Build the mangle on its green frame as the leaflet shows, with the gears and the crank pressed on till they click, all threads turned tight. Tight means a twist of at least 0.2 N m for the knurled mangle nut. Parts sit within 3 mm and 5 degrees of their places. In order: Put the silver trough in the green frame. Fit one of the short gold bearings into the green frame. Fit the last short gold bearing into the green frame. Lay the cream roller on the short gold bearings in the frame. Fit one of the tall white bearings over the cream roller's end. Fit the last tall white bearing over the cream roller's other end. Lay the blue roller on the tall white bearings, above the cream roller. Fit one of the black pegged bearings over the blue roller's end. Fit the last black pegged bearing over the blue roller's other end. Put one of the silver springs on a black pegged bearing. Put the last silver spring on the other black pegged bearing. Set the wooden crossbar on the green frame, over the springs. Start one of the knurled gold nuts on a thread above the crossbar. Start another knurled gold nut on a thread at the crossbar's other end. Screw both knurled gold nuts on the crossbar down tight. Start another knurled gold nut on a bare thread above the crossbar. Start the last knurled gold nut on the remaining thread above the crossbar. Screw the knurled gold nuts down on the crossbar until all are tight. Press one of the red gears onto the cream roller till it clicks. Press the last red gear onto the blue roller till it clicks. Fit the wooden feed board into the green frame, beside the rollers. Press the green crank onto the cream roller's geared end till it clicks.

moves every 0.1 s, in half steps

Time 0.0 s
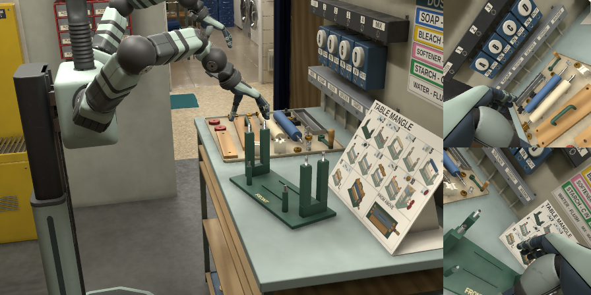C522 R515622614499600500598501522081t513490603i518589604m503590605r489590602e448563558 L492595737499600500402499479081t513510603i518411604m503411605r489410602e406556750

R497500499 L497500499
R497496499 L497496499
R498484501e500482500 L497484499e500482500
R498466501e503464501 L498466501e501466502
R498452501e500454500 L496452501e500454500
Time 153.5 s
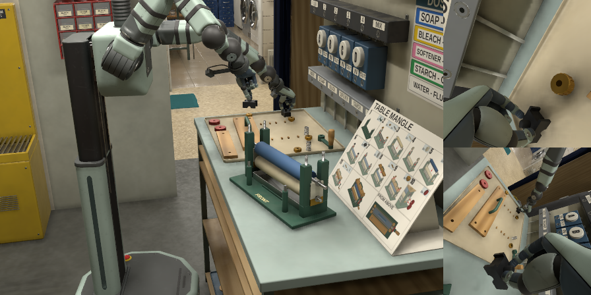C522 R518621658526596493527499596001t513530604i514551605m506537556r492535550e462530658 L563677797493597525404499473010t513477604i513445605m505463563r492466556e490585763

hold
L500500500
L499500498
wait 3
Lt500497500i500504500
Lt500496500i500505500
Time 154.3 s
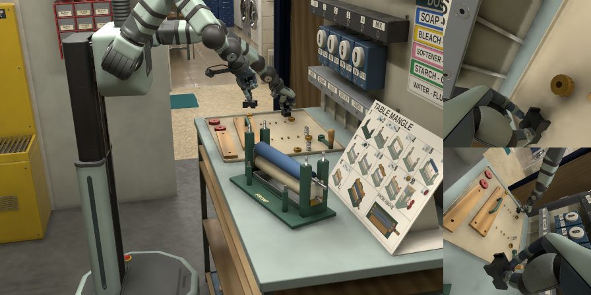C522 R518621658526596493527499596001t513530604i514551605m506537556r492535550e462530658 L563677796493597525404499473008t513476604i513447606m505463563r492466556e490585763

Lt500496500i500505500
Lt500496500i500506500
Lt500498499i500503499m500500499r500500499
Lt500494498i501507497m500500498r500500498
Lt501490497i502510496m500500497r500500497
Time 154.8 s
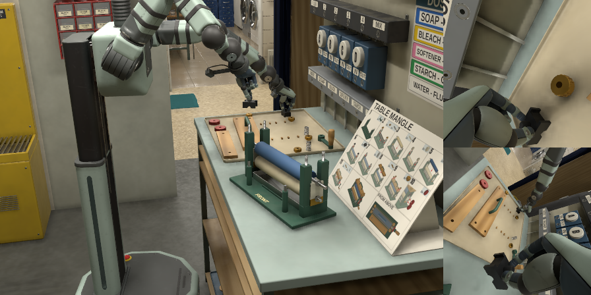C522 R518621658526596493527499596001t513530604i514551605m506537556r492535550e462530658 L564677796493597525404500473005t512474604i513450605m505463562r492466555e490585763

hold
L498492501t501494498i501506498m500500497r500500498
L498472501t500497499i500502499r500500498
L498448501t500498500i500502500m500500497r500500498
L498426501r500499498e491446484
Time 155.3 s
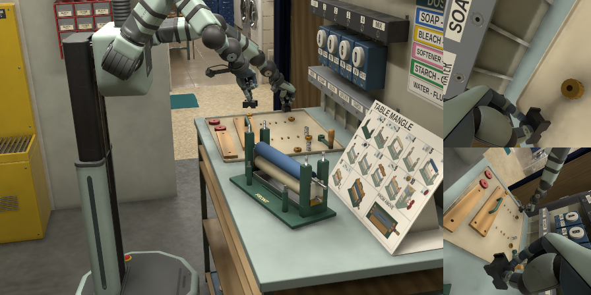C522 R518621658526596493527499596001t513530604i514551605m506537556r492535550e462530658 L563669796493597525404500473002t512472604i513452605m505463558r492466551e490580762

L488412495500506500500e485426484
L472408486500514500500t501496499i501504499e475410481
L457416476500524500500e468408477
L447436470501532502500t501494499i501505499e464416486
L441450466500536500500t501494498i501506498m500500499r500500499e463424497
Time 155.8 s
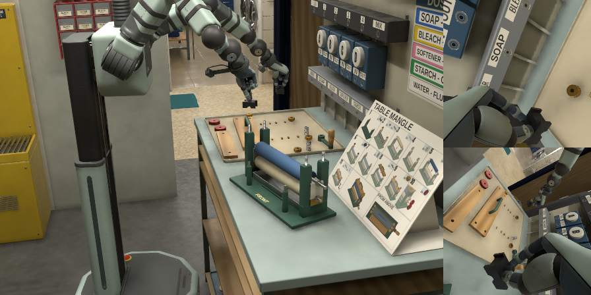C522 R518621658526596493527499596001t513530604i514551605m506537556r492535550e462530658 L554648791498597526400500493001t513472604i514453605m505463557r492465550e483558757

L439456466498536501500t501493498i501507497m500500498e461426508
L439456466500536500500t500494499i500506498e458430513
L439454465500538500500t500493498i500506498r500499499
L439454465501538502500t501492498i501507498m500499499
L439454466501536502500t501491497i501509497m500499498r500499498
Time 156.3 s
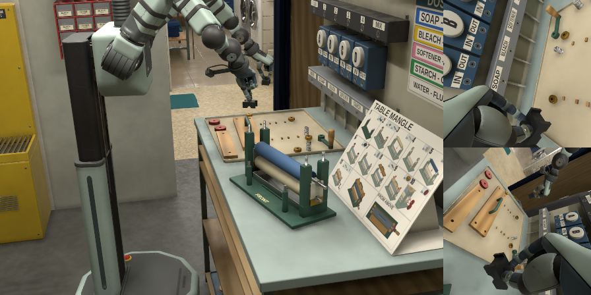C522 R518621658526596493527499596001t513530604i514551605m506537556r492535550e462530658 L539636781507597525404500527001t512471604i514453605m505463555r492464549e471540758

L439456466500536500500
L439456466500538500500t502490497i502510496
L440456468500538500500
L442456470501536502500
L449462472499530503500
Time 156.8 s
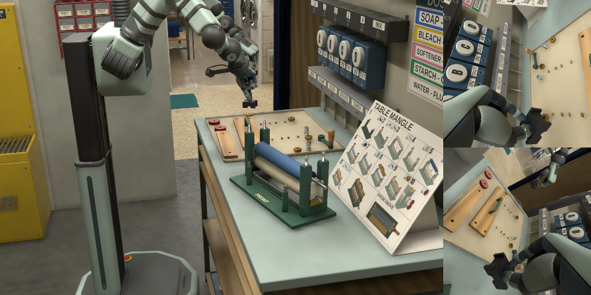C522 R518621658526596493527499596001t513530604i514551605m506537556r492535550e462530658 L524624772515597522418500558001t513471604i514453605m505462553r492464547e458528759

L462472478498522501500
L475484487500514500500t501491497i501508497
Lt500495499i500505499
Li500504499m500501501r500501501
Lm500501502r500501502
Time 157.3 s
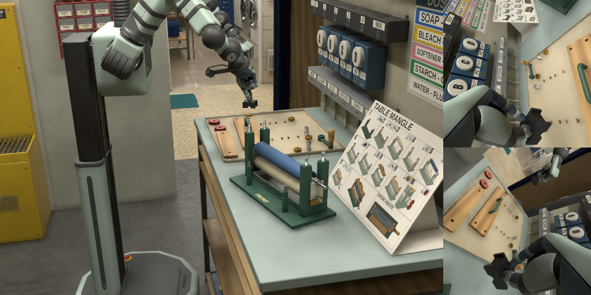C522 R518621658526596493527499596001t513530604i514551605m506537556r492535550e462530658 L520621770516597520424500565001t512472605i513453606m505463554r492465548e453525760

Lt501495499m500501503
Lr500500502 B500498501
B500494502
B500487505
B500479508
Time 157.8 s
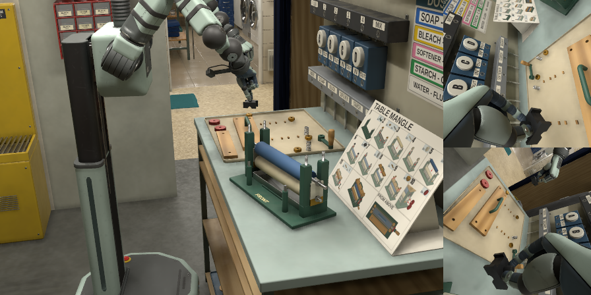C522 R519621656526596493526500597001t513530604i514551605m506537556r492535550e463530656 L519621768516597520423500564001t513472605i513453606m505463556r492465550e452525758

B500472511
B500466513
L497500497 B501460516
B501454518
B501449520
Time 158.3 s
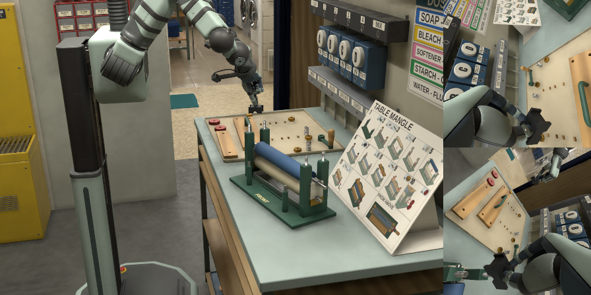C522 R522621644526596495521500598001t513530604i514551605m506537556r492535550e466530640 L517621756515597521420500560001t513472605i513453606m505463556r492465550e451525741

B501445522
B501441523
B501438524
B502436525
B502435526
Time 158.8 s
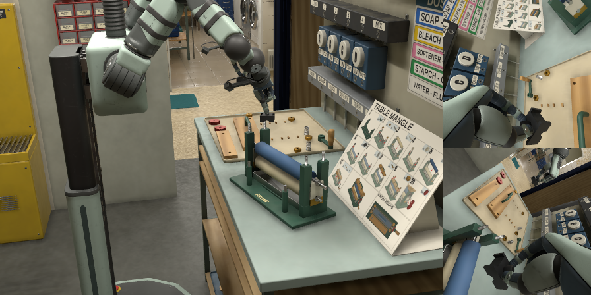C522 R530621620527596497512499599001t513530604i514551605m506537556r492535550e474530615 L514621731513597522415500552001t513472605i513453606m505463556r492465550e450525714

B502435526
B501435526
B501435525
B501437524
B502440524
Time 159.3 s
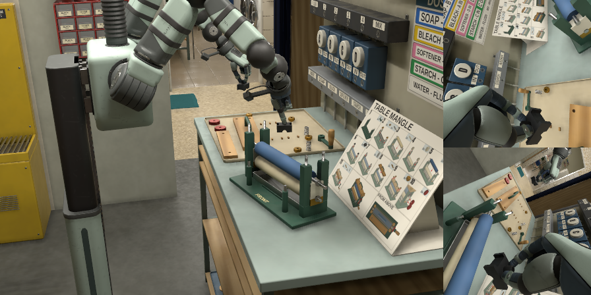C522 R541621598527596500502499600001t513530604i514551605m506537556r492535550e485530588 L514621707511597523410500544001t513472605i513453606m505463556r492465550e452525684

B501443523
B501447521
B501452519
B501457516
B500463514
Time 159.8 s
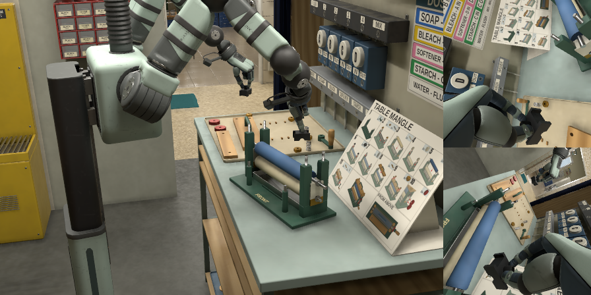C522 R550621583526596502495499600001t513530604i514551605m506537556r492535550e496530567 L516621689509597524407500537001t513472605i513453606m505463556r492465550e455525661

B500470512
B500476510
B500483507
B500490504
hold
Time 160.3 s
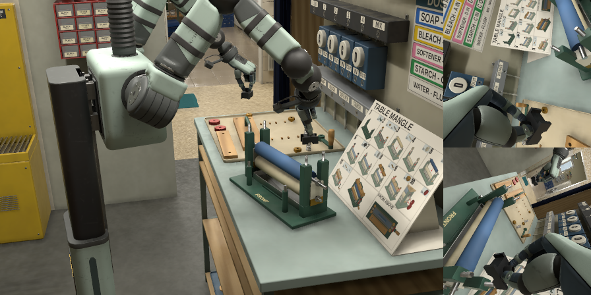C522 R554621577526596503492499600001t513530604i514551605m506537556r492535550e501530559 L517621682508597524406500535001t513472605i513453606m505463556r492465550e457525651

hold
hold
hold
hold
R499502496500496500500 L500502481500508500500
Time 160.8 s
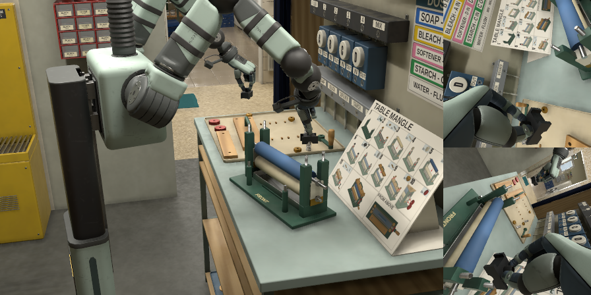C522 R553621577526596503492499600001t513530604i514551605m506537556r492535550e501530559 L517621683509597524406500535001t513472605i513453606m505463556r492465550e457525651

R501502497500490500500 L501504464500518500500
R503504497501486502500 L504504446497528499500
R505506494503482501500 L506506433497534499500
R504508492501478502500 L506506425497536499500
R506506494501476502500 L505506423497536499500
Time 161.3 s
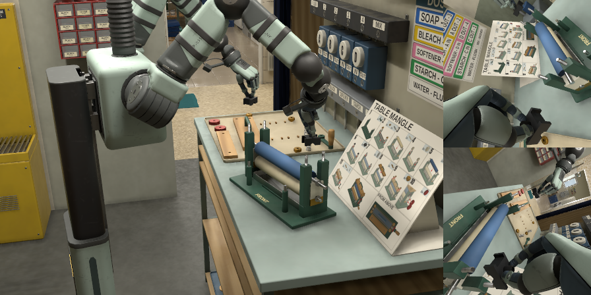C522 R555622577525597507478499598001t513530604i514551605m506537556r492535550e505533555 L518622668515597520418501557001t513472605i513453606m505463556r492465550e457525649

R506506494500476500500 L506506425497538499500
R506506494502476499500 L507506427498538501500
R506506494501476502500 L507506427498538501500
R506508494501476502500e523522474 L507508427498536501500e509506510
R505516494501478502500e523524472 L506508437496532499500e509506516
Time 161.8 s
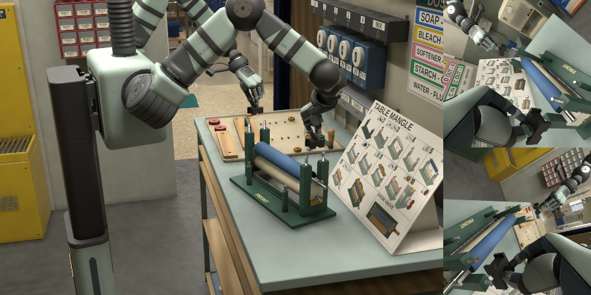C522 R557624575521597513455497589001t513530604i514551605m506537556r492535550e511538550 L521623646520597511445502583001t513472605i513453606m505463556r492465550e460526648

R503524497501482502500e523526478 L504510453497524499500e513510508
R499532498500490500500 L500526473498514501500e522516504
R497540499 L499540490500506500500
R498536501 L497544499
R498528501 L497540499e522518518
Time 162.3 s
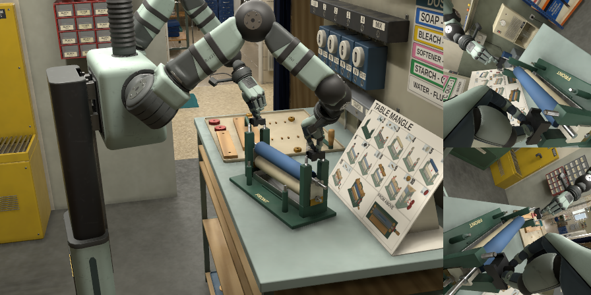C522 R558632575520597515450497586001t513530604i514551605m506537556r492535550e516544548 L522632641521597508453503588001t513472605i513453606m505463556r492465550e466530650

R496516501 L496524499
L496508501
hold
hold
hold
hold
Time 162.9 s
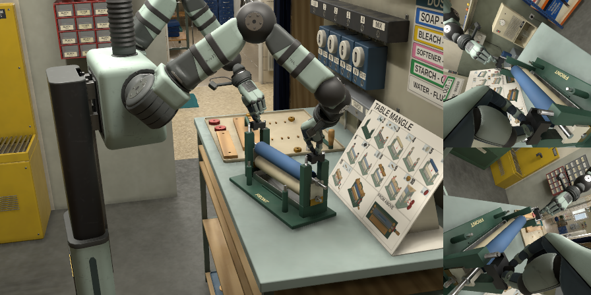C522 R558634575520597515450497586001t513530604i514551605m506537556r492535550e517545548 L522633641521597508453503588001t513472605i513453606m505463556r492465550e467532652

R498500501 L498502501
R498500501
L498502501
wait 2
R497504503503500501500 L496506501499500498500
R497506505 L495510504
R497510503503502501500 L497512503
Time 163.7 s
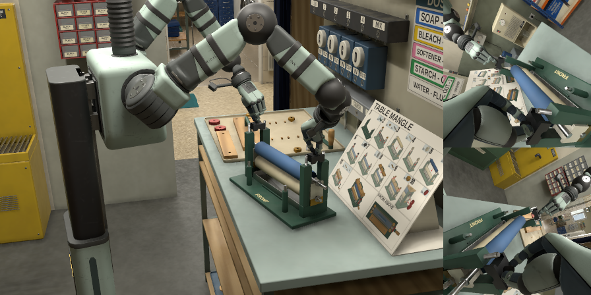C522 R558634575519597516450496586001t513530604i514551605m506537556r492535550e518546548 L521634642522597508453504588001t513472605i513453606m505463556r492465550e468532653

R498512501 L498514501
R498514501502500499500 L497514499
R498514501 L496514499
R498516501 L496518499
R498522501 L498524501
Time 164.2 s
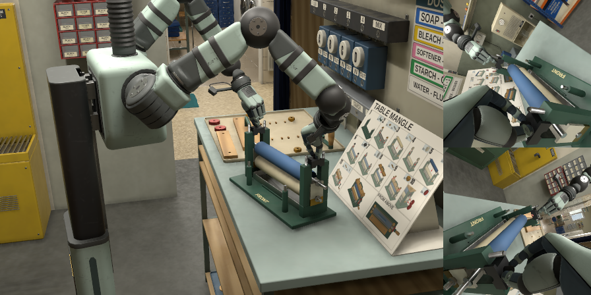C522 R558638576519597517450495586001t513530604i514551605m506537556r492535550e519548548 L521638642522597508453504588001t513472605i513453606m505463556r492465550e470534654

R498528501 L498530501
R498532501 L498532501
R496534499 L498532501
R496534499 L496532501
R498530501 L496528499
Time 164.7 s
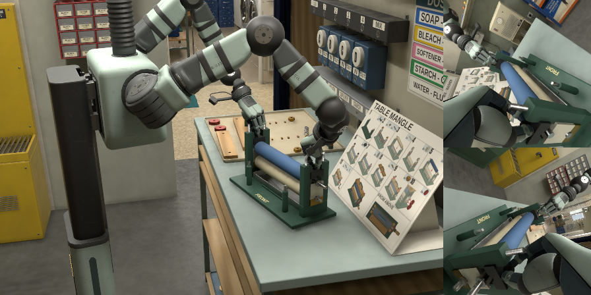C522 R558646576519597517450495586001t513530604i514551605m506537556r492535550e522553548 L521646642522597508453504588001t513472605i513453606m505463556r492465550e475540656

R498522501 L496520499
R496512501 L496512501
L498504501
Rt500504499i500495498 Li501506498
R498502501 Lt500496499
Rt500503499i500497499 Lt500497499i501504499
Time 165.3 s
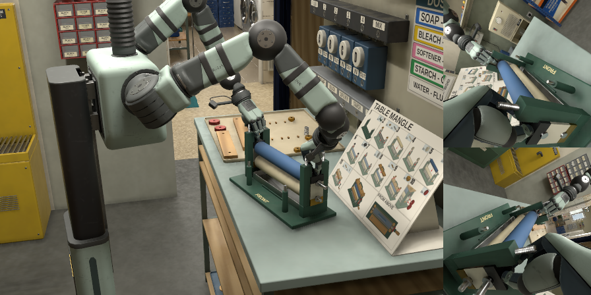C522 R558649576519597517450495586001t513530604i513550605m506537556r492535550e523555549 L521649642522597508453504588001t513471605i513453606m505463556r492465550e476542656

Rt500501500i500499500 Lt500499500i500501500
Rt500499500i500501500 Lt501500500i500499500
Lt500501500
Rt500499500i500501500 Li500499500
Rt500498500i500501500 Lt500502500
Rt500496500i500503500 Lt500504500i499497500
Rt500492500i500505500m500500502r500500501 Lt500508500i499492500m500500502r500501502
Rt501491500r500499503 Lt500509500m500501503r500501503
Rt500493500r500499504 Lt501504500m500501503r500501504
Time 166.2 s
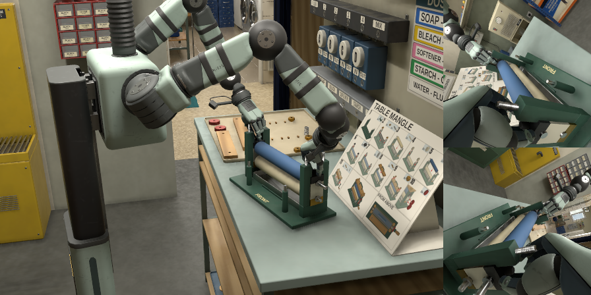C522 R558649576519597517450495586011t513523604i513556605m506537558r492535552e523555549 L521649642522597508453504588012t512479605i513445606m505464558r492466552e477542656

Rt500498500m499500502 Lt501500500m500501503
Rt500501500r500500502 Lt500498500m500500502r500500502
R497498499m500500502 L497498499
R497480499m500500502r500500501 L497478499i500500499m500499501r500500501
R498458501 L496456501m500499501
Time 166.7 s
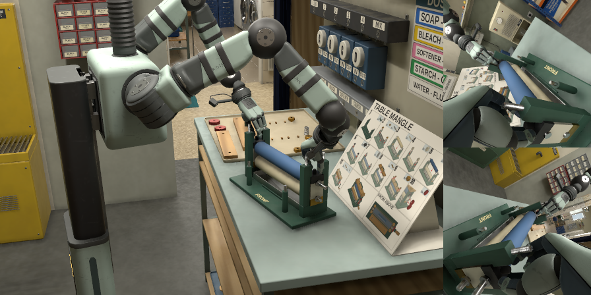C522 R558646576519597517450495587013t513522604i513557605m505537561r492534555e523554548 L521646642522597508453504588012t512479605i513443605m506464561r492466555e475540656

R494438502500502500500 L493436513500496500500m500499501
R493430504500506500500m500500501 L492430528498490501500
R488436514498518501500 L489440560498480501500
R484448524497528503500 L486458590499470503500
R482456529497532503500 L485470607497464505500
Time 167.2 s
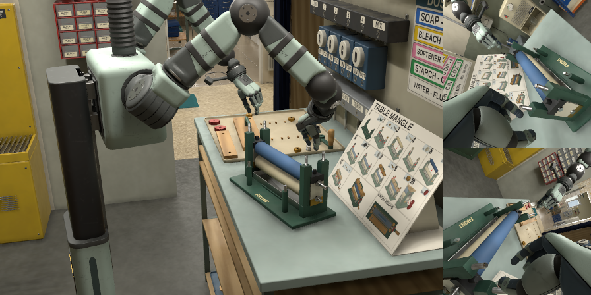C522 R556630579520597512464496593013t513522604i513557605m505537562r492534555e514541550 L519631656519598510438504578013t512478605i513443605m506463562r492466555e463530658

R481462527499532503500 L483474608497462505500
R485470519499526503500 L485474605499464503500
R488480510499518503500 L484474597499466503500
R493492504500510500500 L487480579499472503500
L490488555499480503500
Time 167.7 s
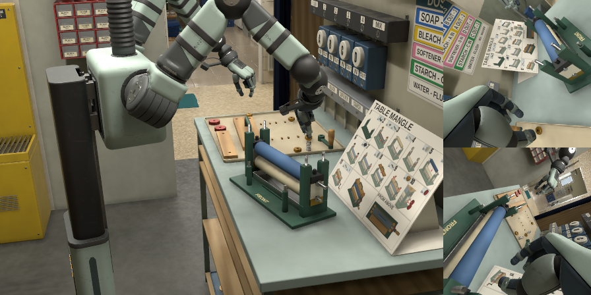C522 R553624583521598508481496598013t513522604i513557605m505537562r492534555e505533555 L515624681513598513418503556013t512478605i513443605m506463562r492466555e455527667

L496494528501490502500
L499498509
hold
hold
hold
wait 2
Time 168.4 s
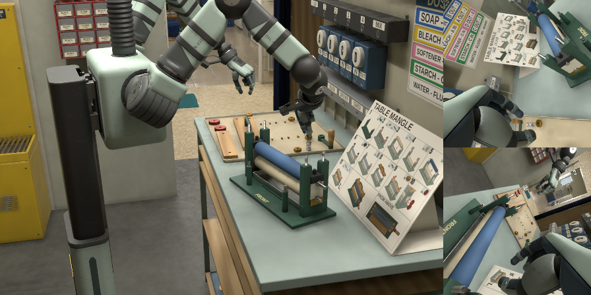C522 R553624583521597508481496598013t513522604i513557605m505537562r492534555e505533555 L515624684512598514416502554013t512478605i513443605m506463562r492466555e454526668

L499500496
hold
L497502499
hold
hold
Li500498501m500500501
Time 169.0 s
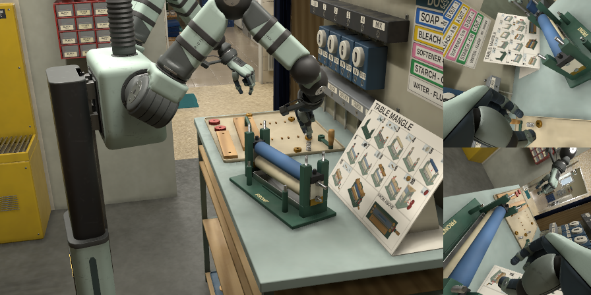C522 R553624583521598508481496598013t513522604i513557605m505537562r492534555e505533555 L515624683512598514416502554013t512478605i513443605m506463562r492466555e454526668

Lt500507501i500490502m499499510
L497500499t500519501i502480502m498491527
Lt500527499i505474499m498468539
Lt500525498i504479498m498452532
Li505487497m501461515
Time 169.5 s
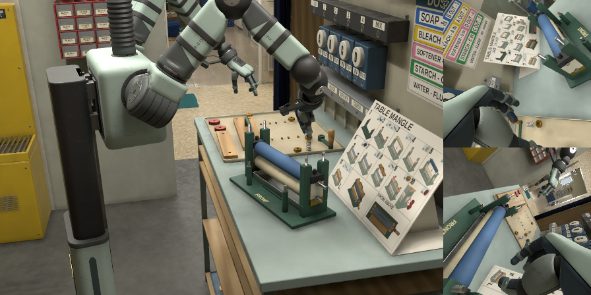C522 R553624583521598508481496598013t513522604i513557605m505537562r492534555e505533555 L515624683512598514416502554064t512503605i516417606m503436603r492466555e454526668

Lm502476502
Lm502489499
Li501499500m501494500
hold
B500503498
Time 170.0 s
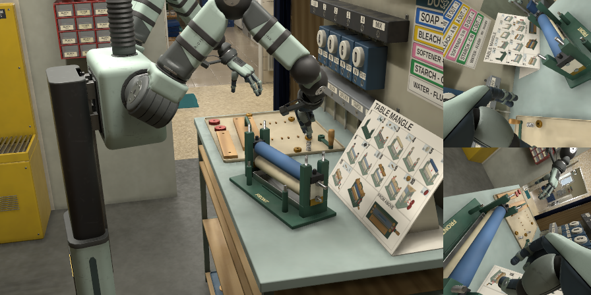C522 R553624583521597508481496598013t513522604i513557605m505537562r492534555e505533555 L515624683512598514416502554081t512510603i520410604m505411605r492466555e454526668

B501512492
R498500501 B503526482
B505539474
B506549468
B507553464
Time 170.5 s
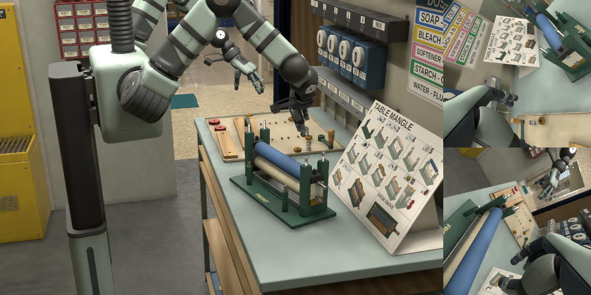C522 R549624588521597507488496599013t513522604i513557605m505537562r492534555e499533564 L518624691513598513420502560081t512510603i520411604m505411605r492466555e456526681

B507553464
B507548467
B505538474
B503526482
B501512492
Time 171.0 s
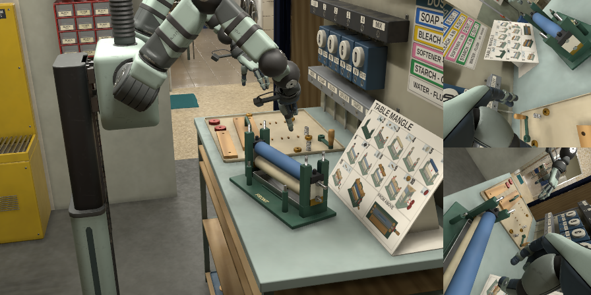C522 R543624598522598504499496600013t513522604i513557605m505537562r492534555e491533578 L524624704514598511427503568081t512510603i520411604m505411605r492466555e461526699

hold
hold
hold
hold
hold
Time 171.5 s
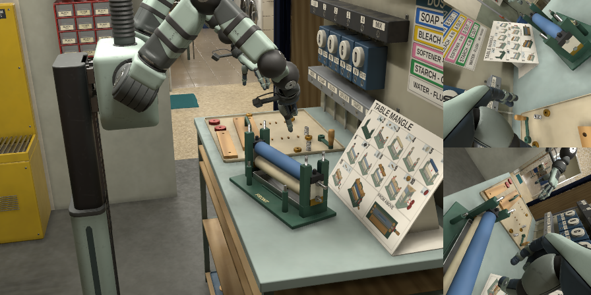C522 R543624597522597504499496600013t513522604i513557605m505537562r492534555e491533578 L524623703514598511427502569081t512510603i520411604m505411605r492466555e461526699

hold
hold
hold
L514512498500494500500t500493501i500503501m500504500
L535526498498486501500t500490501i500506501m500507500
